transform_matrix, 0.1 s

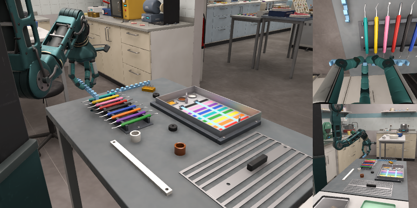R 402 11 81, 0 0 -100, -97 -23 0, 9, tips 0 -11 152, 10 6 151, -14 8 153. Base. Camera -416 -404 402, 89 17 -42, 18 -98 -2
matrix: 0.233 -0.972 -0.004 0.402 -0.973 -0.233 -0.003 0.011 0.002 0.005 -1.000 0.081; gripper: 0.009; thumb: 0.000 -0.011 0.152; index: 0.010 0.006 0.151; middle: -0.014 0.008 0.153
base: 0.000 0.000 0.000

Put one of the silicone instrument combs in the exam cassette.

matrix: 0.233 -0.973 0.003 0.395 -0.973 -0.233 -0.003 0.011 0.003 -0.002 -1.000 0.084; gripper: 0.000; thumb: 0.000 -0.007 0.150; index: 0.008 0.005 0.150; middle: -0.006 0.003 0.149
base: 0.011 0.000 -0.022
